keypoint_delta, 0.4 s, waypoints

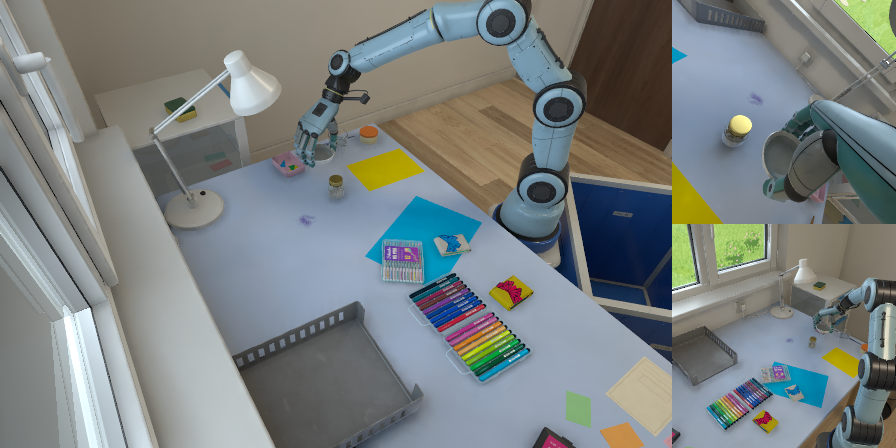R -50 808 1133, 0 100 0, -69 0 -72, 75, tips 18 9 148, 25 101 149, 5 103 149, -15 97 145, -33 99 130. Camera 903, 0 70 72, 100 1 0

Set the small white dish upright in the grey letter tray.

R500471500490499488511499510t500513499i500492499m500494499r500499500l500500500
